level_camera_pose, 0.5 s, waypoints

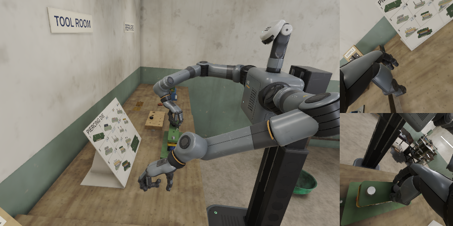R 59 492 1045, 0 100 -6, 80 -3 -60, 30, tips 17 23 123, 26 70 125, 6 69 125, -13 40 66. L -15 519 561, 0 100 0, 100 0 -6, 65, tips 17 -6 123, 27 -87 125, 6 -87 125, -13 -40 66. Base. Camera 633, 2 38 92, 100 -6 0
R515623511500600494580497440030t500500500i500500500m500500500r500500500 L496630390500600500600500494065t500500500i500500500m500500500r500500500 B500500500

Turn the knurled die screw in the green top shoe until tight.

R514623511500600495578497438007t500505501i500491500m500495500r500501500 Lm500499499
